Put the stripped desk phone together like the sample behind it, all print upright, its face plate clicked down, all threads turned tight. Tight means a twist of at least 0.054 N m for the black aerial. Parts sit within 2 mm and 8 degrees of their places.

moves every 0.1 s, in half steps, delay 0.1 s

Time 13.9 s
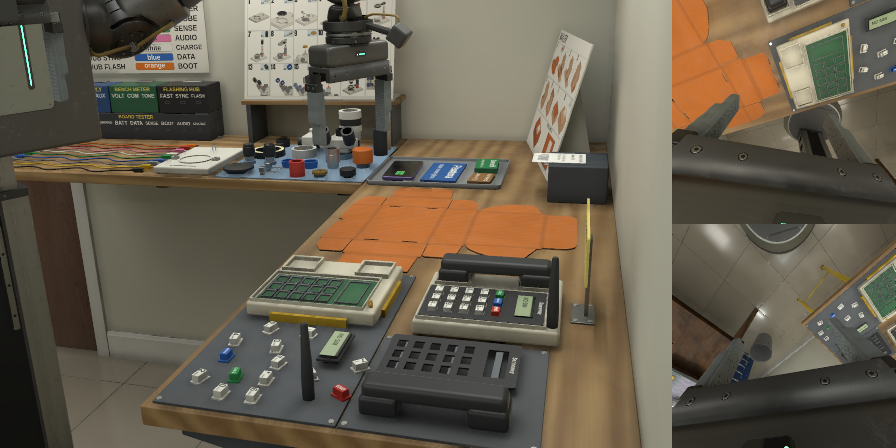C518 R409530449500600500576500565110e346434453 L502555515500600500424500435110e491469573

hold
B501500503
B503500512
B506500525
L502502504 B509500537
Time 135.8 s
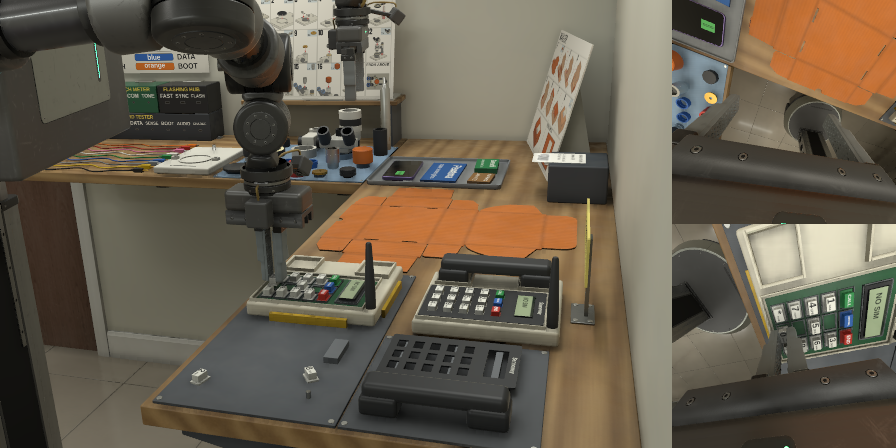C518 R473600493500600500596500470009e467503440 L505555612500600500485500401110e458469649

hold
hold
R500504498
R498508500500500500505
R498508500
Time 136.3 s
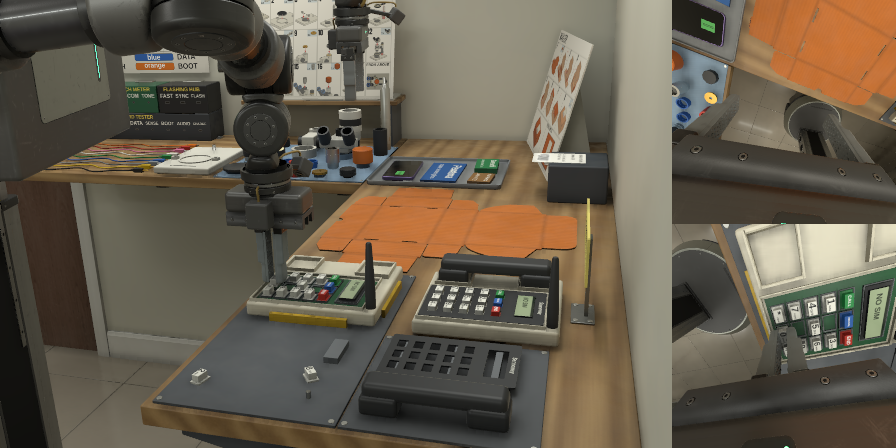C518 R473601493500600500596500470009e467503439 L505555612500600500485500401110e458469649

hold
hold
R500498500
R500490500
R499480496500504500510
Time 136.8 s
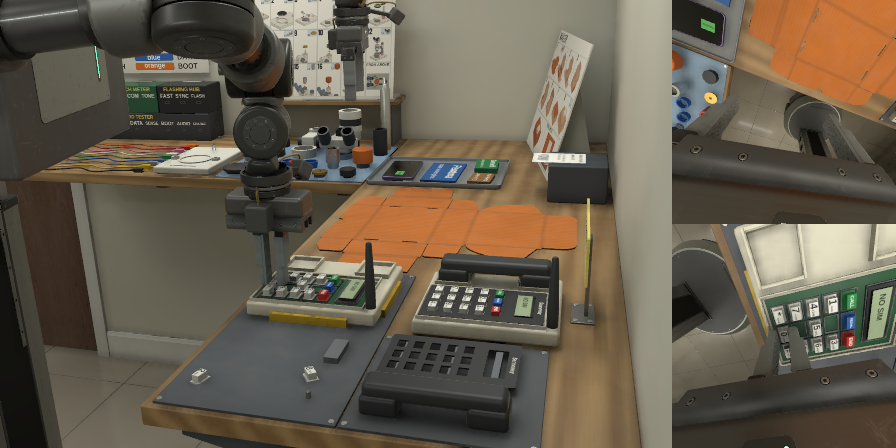C518 R473601493500600500596500470014e467504440 L505555612500600500485500401110e458469649

R492478473500526500500
R482478445500554500500
R474488418500576500500
R467496402500590500500e458496406
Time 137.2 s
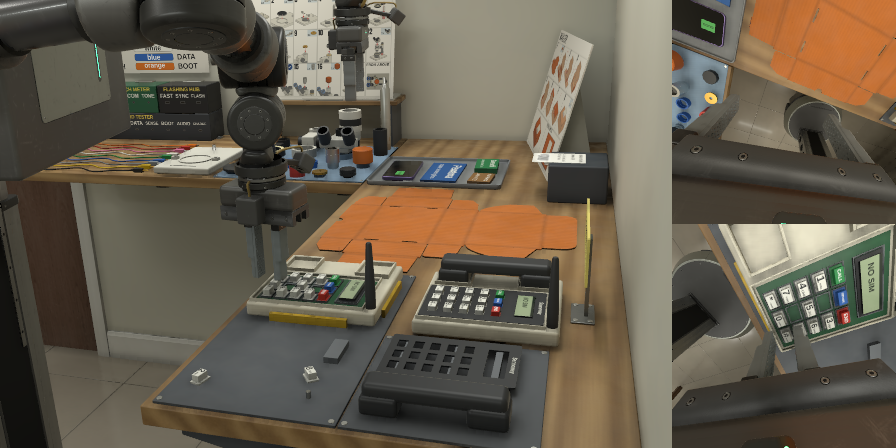C518 R471597487500600500588500452024e464501433 L505556612500600500485500401110e458469649

R465500395500596500500e449498402
R465498395500596500500e441502402
R465500395500596502500e432504402
R465502395500596502500e427504409
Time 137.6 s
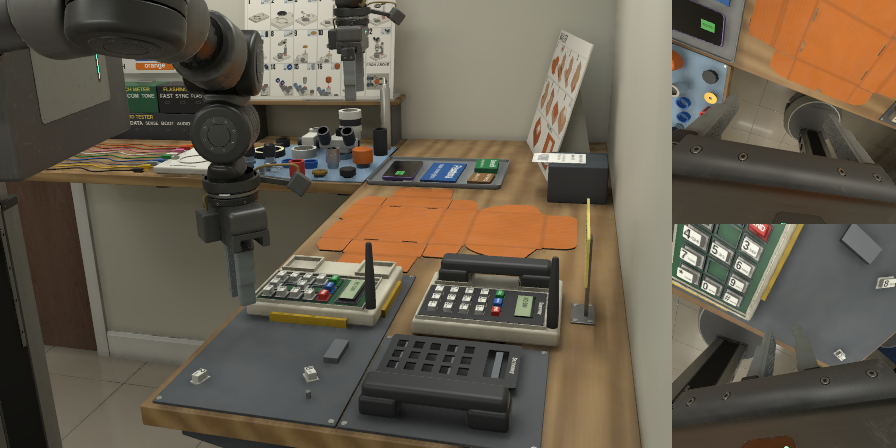C518 R464596466501600500537500407024e453501412 L505555612500600500485500401110e458469649

R466508398500594500500
R468516406500590500500
R478528435500572500500
R490532465498550500500
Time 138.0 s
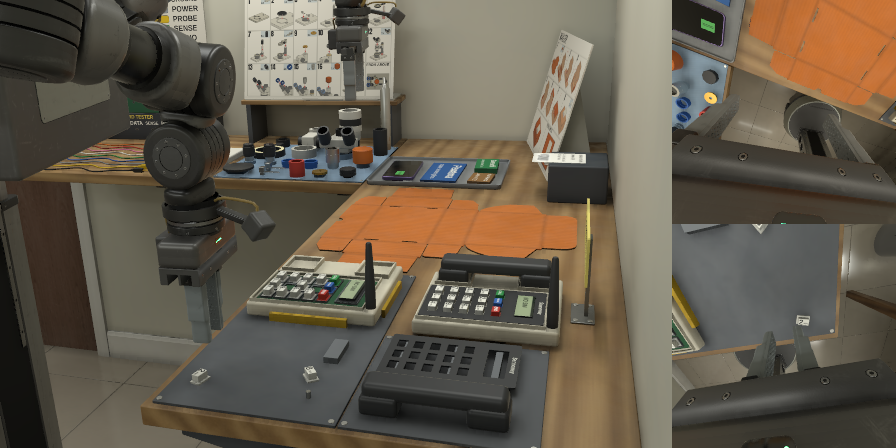C518 R457598444500600501469501405024e437504393 L505555611500600500485500401110e458469649

R497522487498524501500
hold
R500500500500500500500
hold
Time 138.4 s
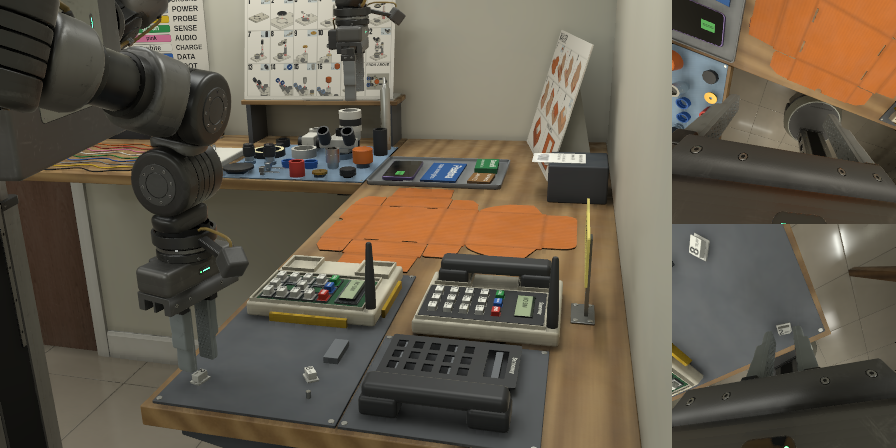C518 R455603439500600500447500415024e433507390 L505556612500600500485500401110e458469649

hold
R500512500
R500524500
R500520500
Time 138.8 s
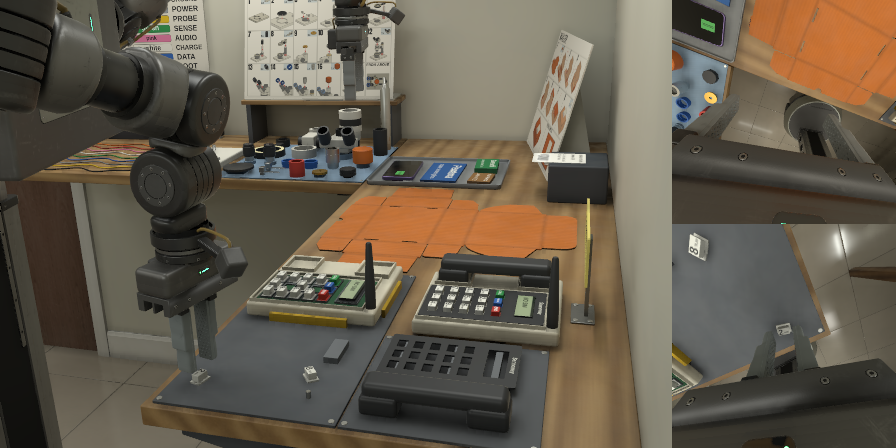C518 R455604439500600500448500415024e433508390 L505555611500600500485500401110e458469649

R500508500
hold
hold
R500500502500500500490
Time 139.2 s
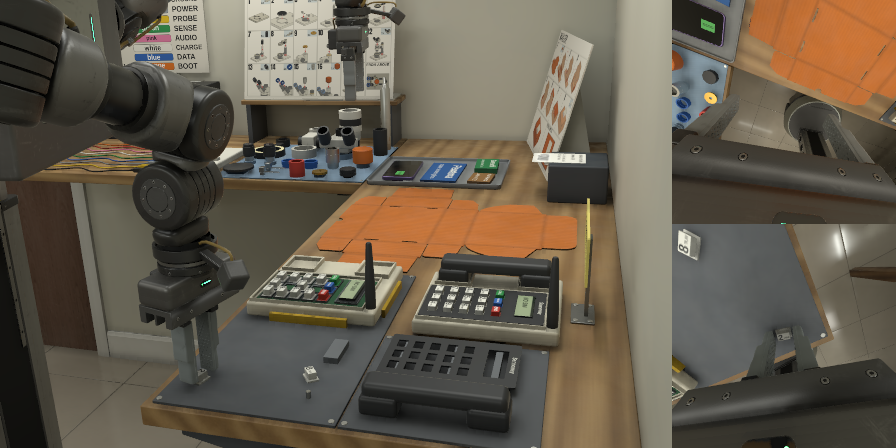C518 R455607439500600500448500415024e434510390 L505555611500600500485500401110e458469649

R500500500
hold
hold
R500498500500500500497
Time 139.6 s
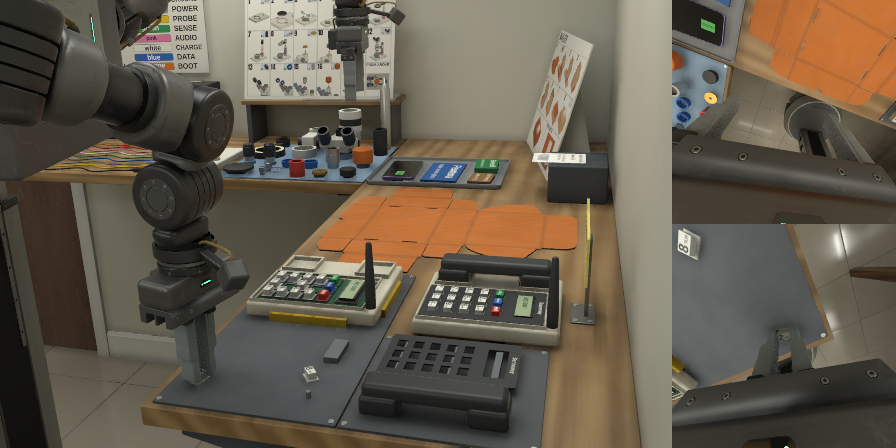C518 R455607439500600500448500415016e434510390 L505555612500600500485500401110e458469649

R500494500
R500488502
R503470507500496500500e503474505
R509454514500494500500e508460508
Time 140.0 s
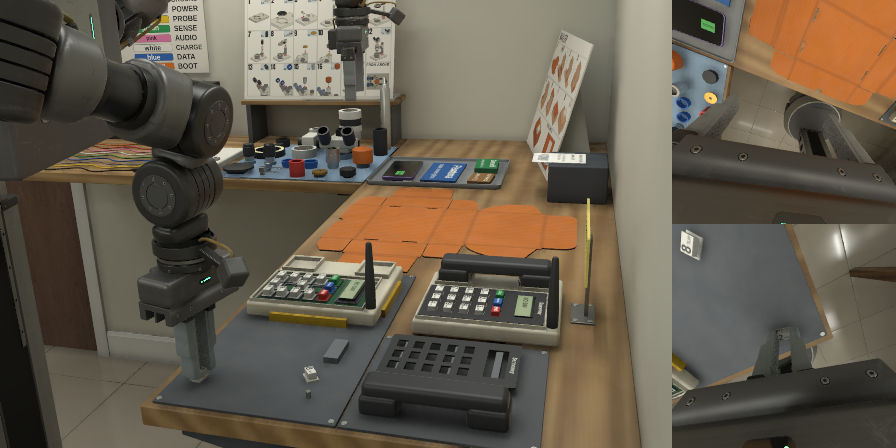C518 R455605439500600500448500415016e433509390 L505555612500600500485500401110e458469649

R524452536500492500500
R539460562500490500500
R550478577500490500500
R556492585500490500500
